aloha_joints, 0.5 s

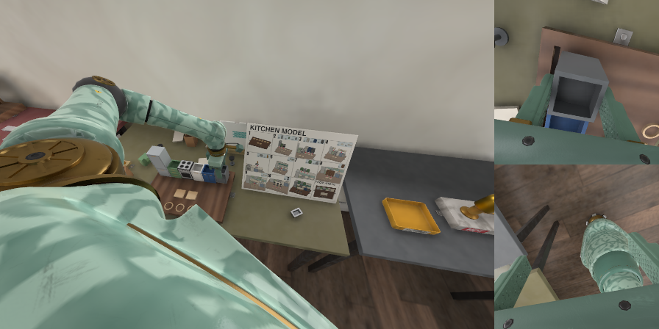R joints 113 92 -111 125 -126 110 -114, 309 -425 303, 0 0 -100, -93 -36 0, 110. L joints 77 72 -112 103 93 -65 -6, 355 413 97, 0 0 -100, -87 -50 0, 50. Torso joints 475. Base. Head 39 50. Camera 87 49 668, 49 40 -77, 63 -77 0
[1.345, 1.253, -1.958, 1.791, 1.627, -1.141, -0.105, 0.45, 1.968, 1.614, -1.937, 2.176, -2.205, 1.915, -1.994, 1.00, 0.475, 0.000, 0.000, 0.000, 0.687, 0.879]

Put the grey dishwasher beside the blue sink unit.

[1.319, 1.232, -1.960, 1.763, 1.609, -1.108, -0.114, 0.40, 1.968, 1.614, -1.937, 2.176, -2.205, 1.914, -1.994, 1.00, 0.475, 0.000, 0.000, 0.000, 0.687, 0.878]
